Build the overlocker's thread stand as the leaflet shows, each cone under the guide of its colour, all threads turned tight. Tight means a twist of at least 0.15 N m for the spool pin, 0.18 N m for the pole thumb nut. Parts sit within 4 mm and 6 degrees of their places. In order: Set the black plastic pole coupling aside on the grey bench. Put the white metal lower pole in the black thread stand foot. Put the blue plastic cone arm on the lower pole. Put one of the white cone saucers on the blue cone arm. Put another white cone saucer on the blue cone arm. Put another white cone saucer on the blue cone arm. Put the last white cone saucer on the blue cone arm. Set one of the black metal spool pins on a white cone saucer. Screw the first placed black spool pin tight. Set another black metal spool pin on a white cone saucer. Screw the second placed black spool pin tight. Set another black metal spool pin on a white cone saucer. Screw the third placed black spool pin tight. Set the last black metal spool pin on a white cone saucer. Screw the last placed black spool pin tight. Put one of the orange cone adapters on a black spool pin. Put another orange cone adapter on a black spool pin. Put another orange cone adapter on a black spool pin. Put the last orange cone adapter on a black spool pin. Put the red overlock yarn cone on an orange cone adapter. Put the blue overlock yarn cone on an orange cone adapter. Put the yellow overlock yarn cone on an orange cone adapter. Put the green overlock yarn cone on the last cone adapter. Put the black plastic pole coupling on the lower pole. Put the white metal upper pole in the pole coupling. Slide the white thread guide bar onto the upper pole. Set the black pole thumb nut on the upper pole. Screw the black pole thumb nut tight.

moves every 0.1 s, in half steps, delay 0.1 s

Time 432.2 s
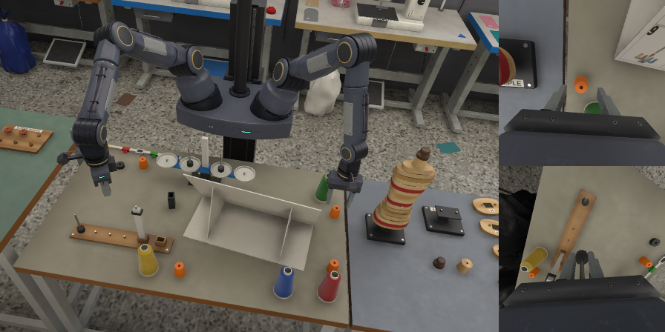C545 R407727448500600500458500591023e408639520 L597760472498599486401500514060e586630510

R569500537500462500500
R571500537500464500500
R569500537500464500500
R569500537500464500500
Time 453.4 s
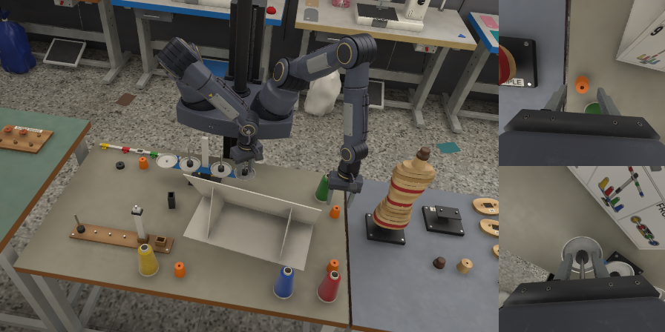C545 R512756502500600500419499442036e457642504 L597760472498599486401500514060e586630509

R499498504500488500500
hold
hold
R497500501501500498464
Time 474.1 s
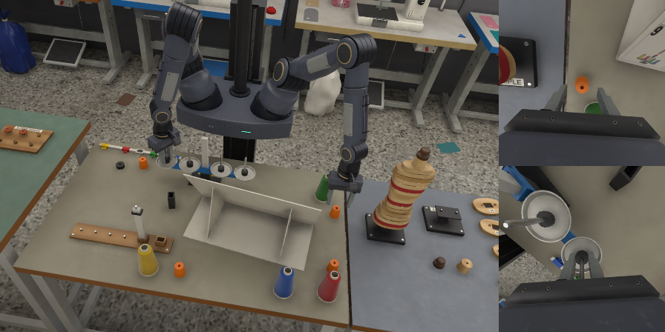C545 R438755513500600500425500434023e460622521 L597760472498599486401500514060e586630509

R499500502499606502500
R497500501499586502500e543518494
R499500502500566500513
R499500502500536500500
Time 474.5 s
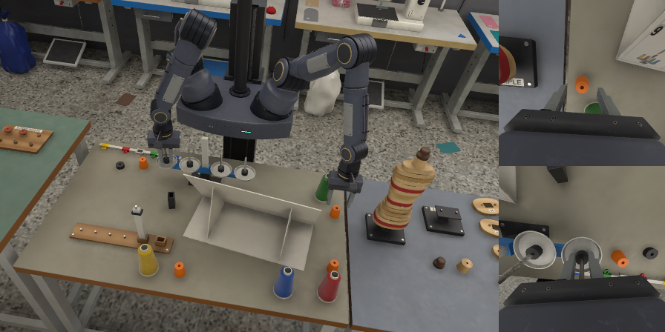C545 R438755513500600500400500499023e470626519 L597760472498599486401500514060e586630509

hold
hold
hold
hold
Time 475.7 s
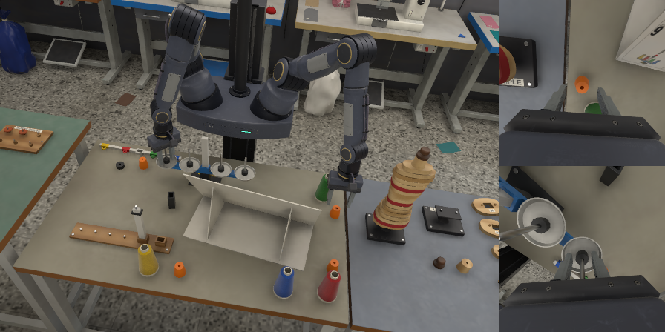C545 R438755513500600500429500430036e463623520 L597760472498599487401500514060e586630509

R497498501498390499500
R497500501498390499500
R499500502500392500500
R499500502500390500500
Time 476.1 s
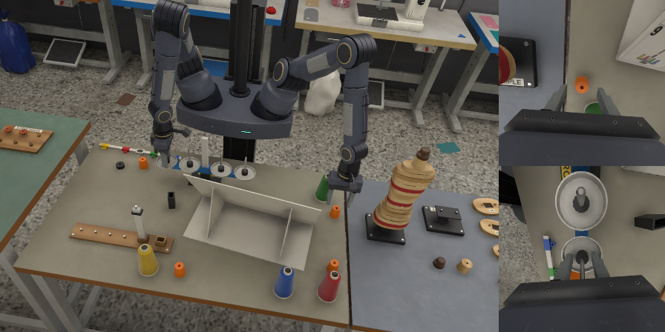C545 R438755513500600500504500400036e451620522 L597760472498599486401500514060e586630509

R499500502500390500500
R499500504500392500500
R499498502500390500500
R499498502500390500500
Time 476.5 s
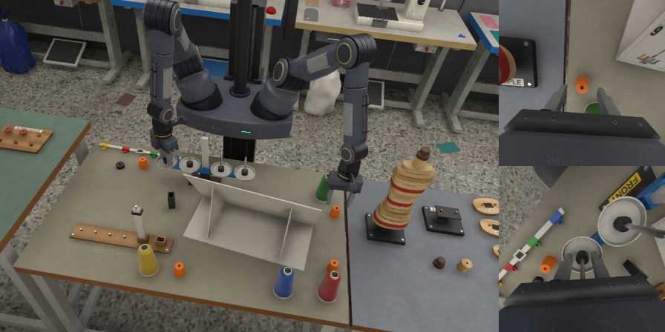C545 R438756513500600500576500435036e445620523 L597760472498599486401500514060e586630509

R499500502500390500500
R499500502500390500500
R499498502500392500500
R499498502500392500500
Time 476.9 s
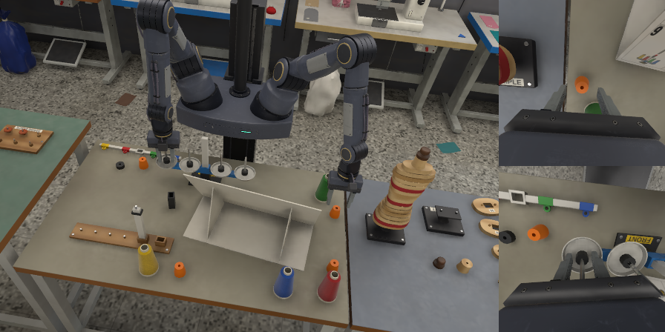C545 R438755513500600500599500514036e440619524 L597760472498599486401500514060e586630509

R499500502500390500500
R499500502500392500500
R499500504500392500500
R499498504500392500500e488500502
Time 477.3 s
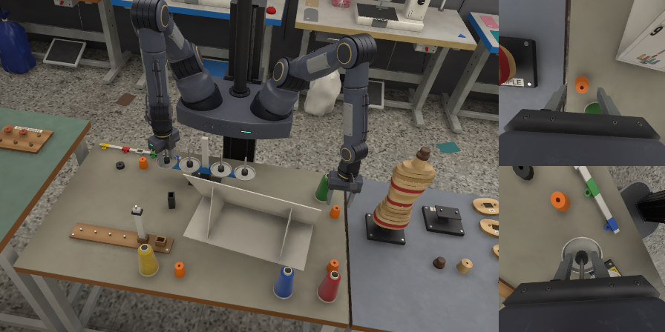C545 R438755513500600500556500583036e436619525 L597760472498599486401500514060e586630509

R499498502500392500500
R500500500498392499500
R499500502498390499500
R499500504500392500500
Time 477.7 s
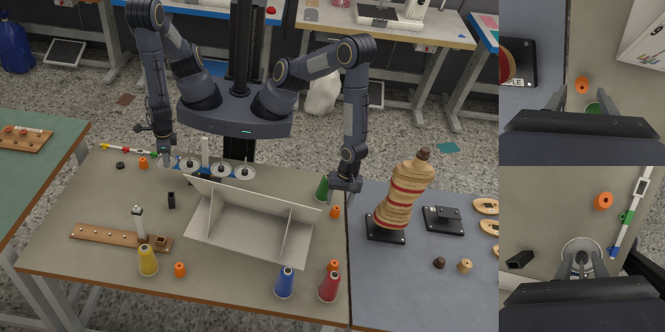C545 R438755513500600500476500597036e432620526 L597760472498599487401500514060e586630509

R499498502500392500500
R500498500500390500500
R499500502500394500500
R499500502498412499500
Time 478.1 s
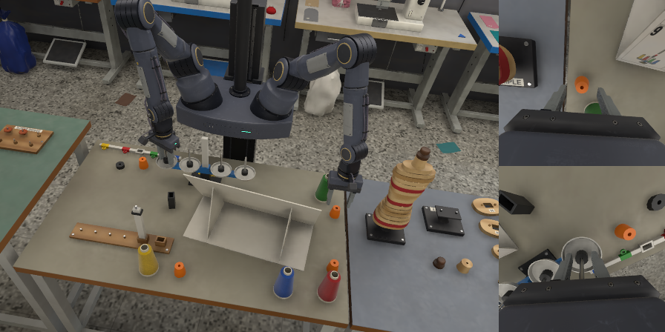C545 R438755513500600501413500549036e424621528 L597760472498599486401500514060e586630509

R499500502498434499500
R499500502500466500500
R499498502500490500500
R499498502
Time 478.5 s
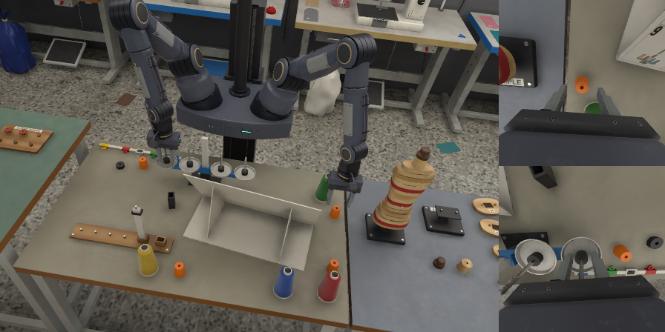C545 R438755513500600500400500509036e419622529 L597760472498599486401500514060e586630509

hold
R499500502500500500464
hold
hold
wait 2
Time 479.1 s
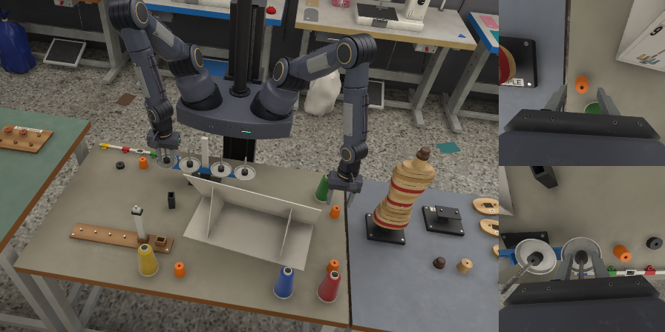C545 R438755513500600500400500509036e419622529 L597760472498599486401500514060e586630509

hold
R499500502500506500500
R499500502500526500500
R499500502500550500500
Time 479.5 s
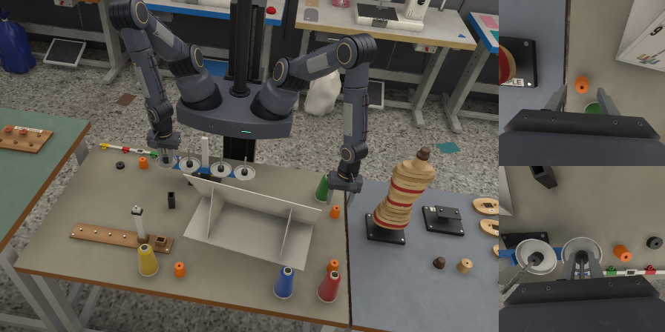C545 R438755513500600500401500511023e419622529 L597760472498599486401500514060e586630509

R501498503500578500500
R501500503500600500500
R499500502500606500500
R499500502500610500500
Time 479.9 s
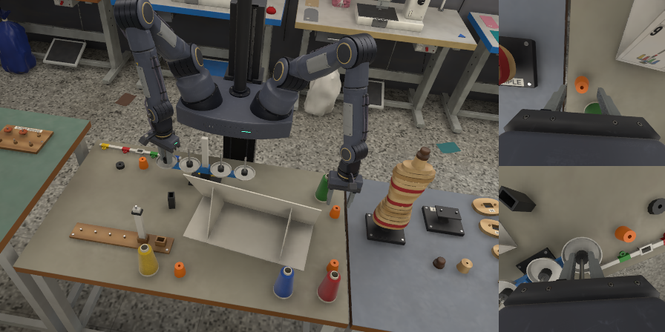C545 R438755513500600500421500562023e425621528 L597760472498599486401500514060e586630509

R499500502500608500500
R499498502500610500500
R499498502500610500500
R499500502500608500500
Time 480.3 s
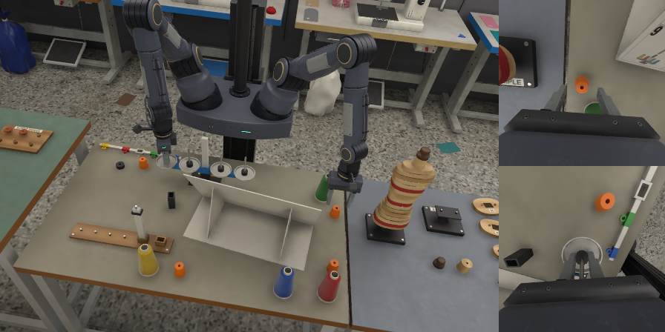C545 R438755513500600500493500600023e431620526 L597760472498599486401500514060e586630509

R499500502500610500500
R499500502500606500500
R499500502500608500500
R499500502500610500500
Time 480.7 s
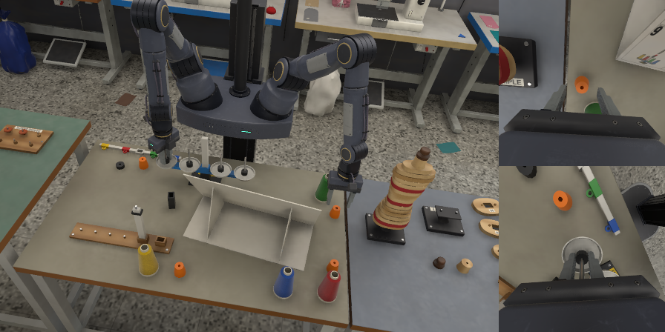C545 R438756513500600500569500573023e436619525 L597760472498599486401500514060e586630509

R499500502500610500500
R499500502500608500500
R499500502500610500500
R499500502500608500500e528502494
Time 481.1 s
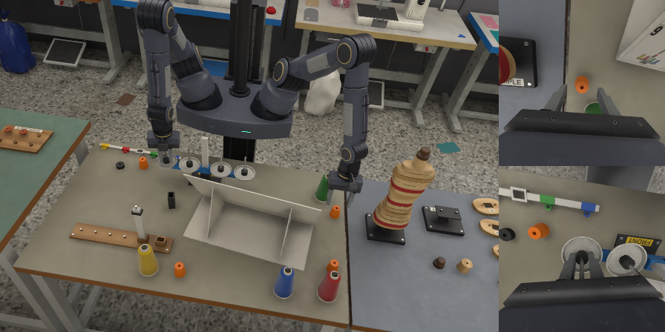C545 R438756513500600500600500497023e440619524 L597760472498599486401500514060e586630509

R499500502500608500500
R501500503500606500500
R501500503500610500500
R499500502500610500500
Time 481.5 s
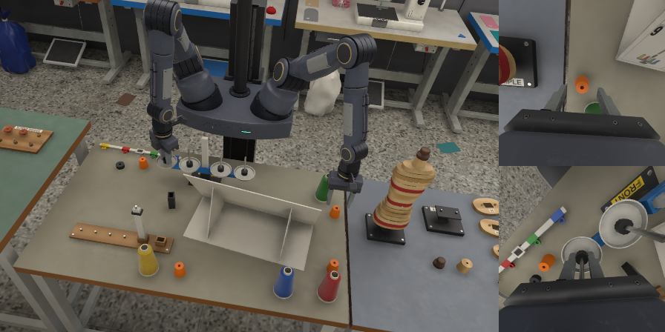C545 R438756513500600500566500425023e446620523 L597760472498599486401500514060e586630509

R499500502500610500500
R499500502500608500500
R499500502500610500500
R499500502500608500500
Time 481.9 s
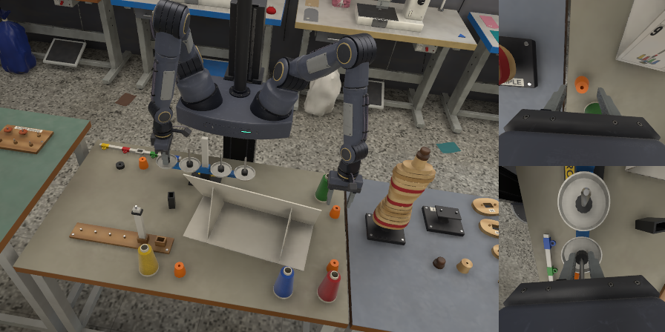C545 R438756513500600500487500401023e453621522 L597760472498599486401500514060e586630509

R499500502500610500500
R499500502500608500500
R499500502500608500500
R499500502500604500500
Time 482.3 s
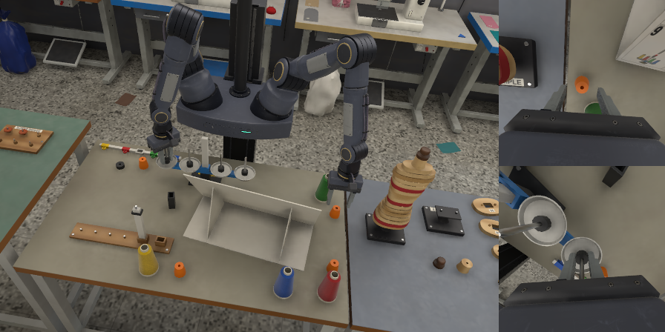C545 R438756513500600500418500443023e463623520 L597760472498599486401500514060e586630509

R499500504500588500500e546520493
R499500504500566500513
R499500502500534500500
hold
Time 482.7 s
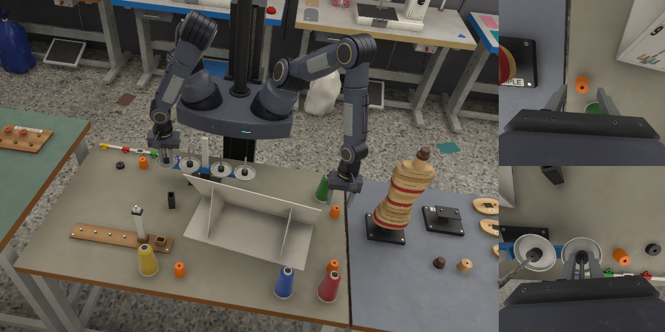C545 R438756513500600500400500505023e471627519 L597760472498599486401500514060e586630509

hold
R497500503500500500500
hold
R499498502500496500500
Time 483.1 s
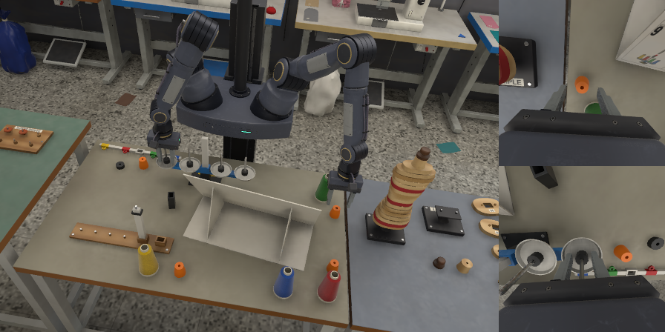C545 R438756513500600500400500510036e472627518 L597760472498599486401500514060e586630509

R499498502500474500500
R499500502500450500500
R499500502500422500500
R499500502500402500500
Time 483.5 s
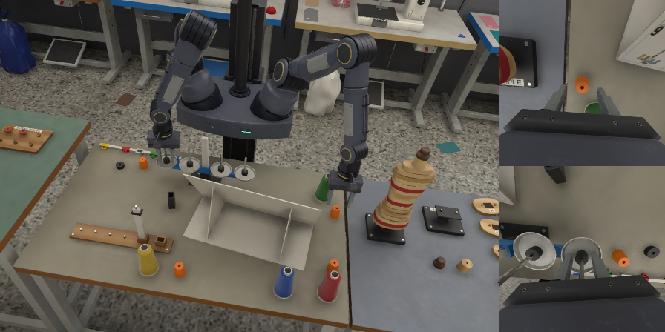C545 R438756513500600500400500490036e470626519 L597760472498599486401500514060e586630509

R497500503500392500500
R497498501500392500500
R499498502500390500500
R499500502500390500500
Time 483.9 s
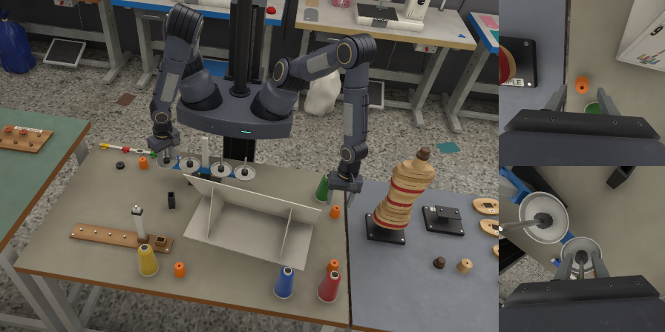C545 R438756513500600500436500423036e460622520 L597760472498599486401500514060e586630509

R499500504500392500500
R499500502500392500500
R499500502501390498500
R499498502501390498500
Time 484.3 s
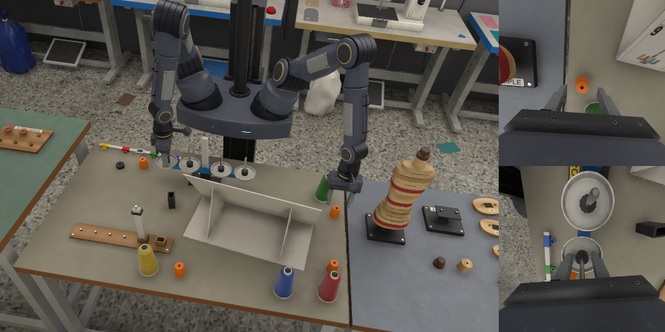C545 R438756513500600500514500401036e450620522 L597760472498599486401500514060e586630509

R499498502500388500500
R499500502500390500500
R499500502500392500500
R499500502500394500500
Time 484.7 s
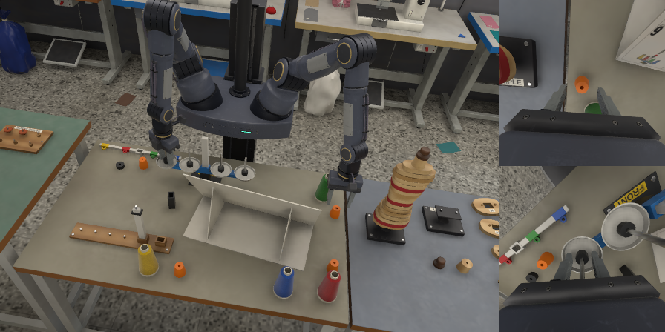C545 R438756513500600500584500446036e444620523 L597760472498599486401500514060e586630509

R499500504500394500500
R499498504500392500500
R499498502500392500500
R499500502500394500500
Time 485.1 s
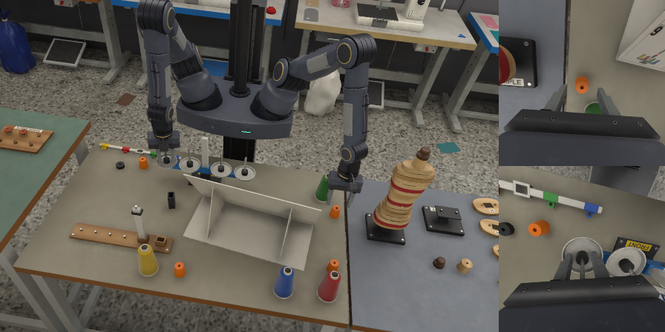C545 R438756513500600500597500525036e440620524 L597760472498599486401500514060e586630509

R499500502500390500500
R499498502500392500500
R499498502500390500500e484502502
R499500502500392500500
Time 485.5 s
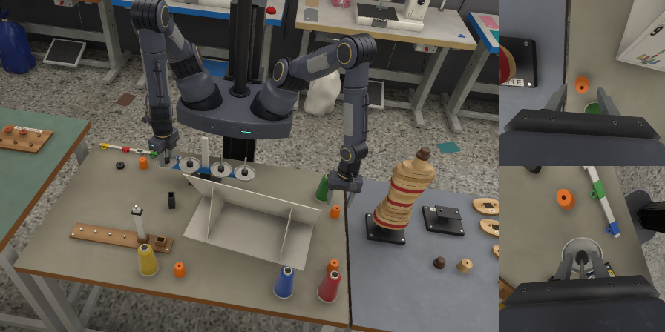C545 R438756513500600500546500589036e435620525 L597760472498599486401500514060e586630509

R499500502500390500500
R499500502500390500500
R499500502500392500500
R499498502500390500500
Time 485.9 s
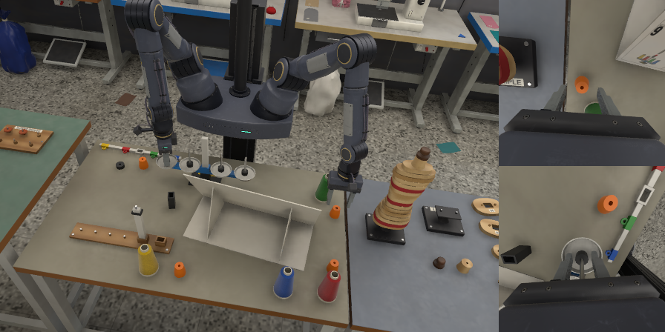C545 R438756513500600500467500594036e431620526 L597760472498599486401500514060e586630509

R499498502498392499500
R499500502500396500500e467506508
R499500502500412500500
R499500502501436498500
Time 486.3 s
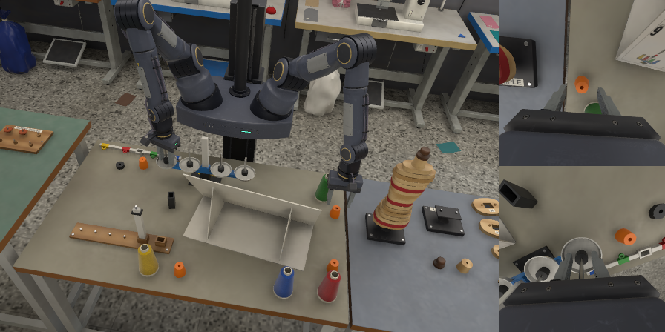C545 R438756513499600500408500540036e423622528 L597760472498599486401500514060e586630509

R499500504501466498500
R499498502500488500500
hold
hold
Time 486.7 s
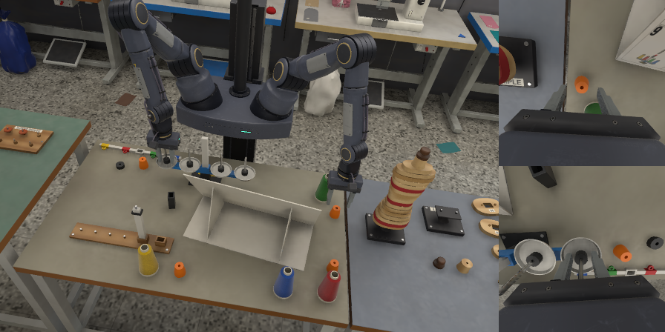C545 R438756513500600500400500509036e419623529 L597760472498599486401500514060e586630509

R499500502498502499464
hold
R499500502500500500500
hold
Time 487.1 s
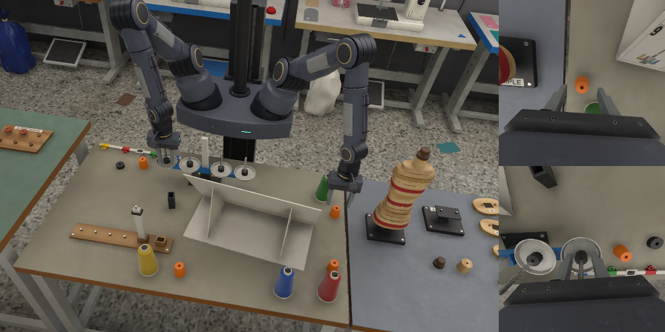C545 R438756513500600500400500510036e420622529 L597760472498599486401500514060e586630509

hold
hold
R499500502500504500500
R499500502500524500500
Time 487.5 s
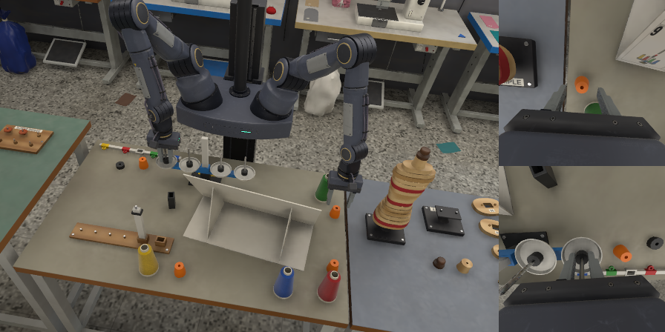C545 R438756513500600500400500510023e420622529 L597760472498599486401500514060e586630509

R499500502500548500500
R499500502500576500500
R499498502500596500500
R501498503500606500500
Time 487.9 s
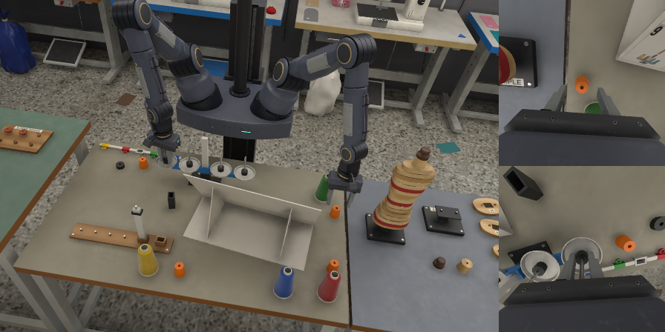C545 R438756513500600500410500543023e423622528 L597760472498599486401500514060e586630509

R501500503500608500500
R499500502500610500500
R499500502500610500500
R499500502500610500500
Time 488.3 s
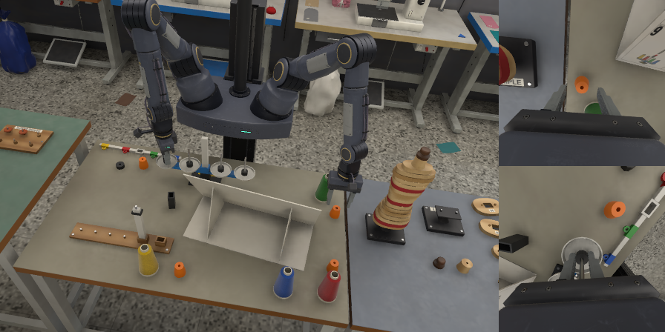C545 R438756513500600500469500595023e430620526 L597760472498599486401500514060e586630509

R499500502500606500500
R499500502500606500500
R499500502500610500500
R499498502500606500500
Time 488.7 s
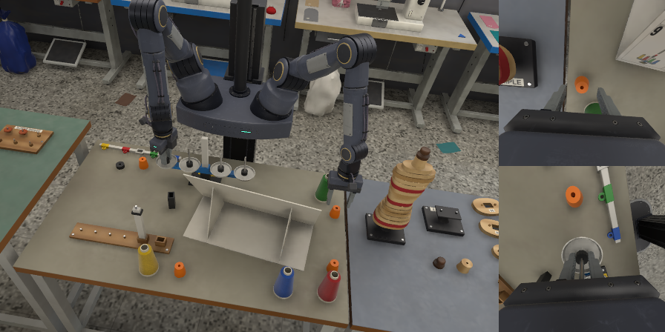C545 R438756513500600500550500586023e435620525 L597760472498599486401500514060e586630509

R499500502500606500500
R499500502500608500500
R499500502500606500500
R499500502500608500500
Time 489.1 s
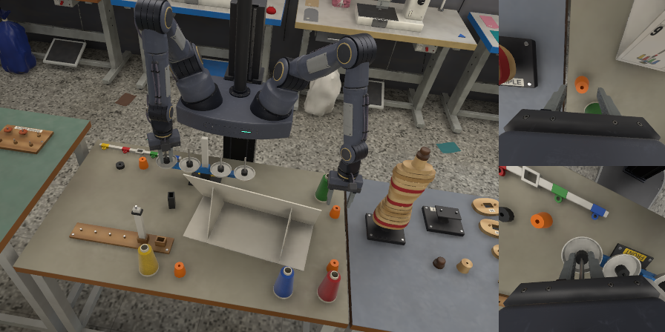C545 R438756513500600500597500523023e439620524 L597760472498599486401500514060e586630509

R499500502500610500500
R499500502500610500500e529502492
R499500502500608500500
R499500502500608500500
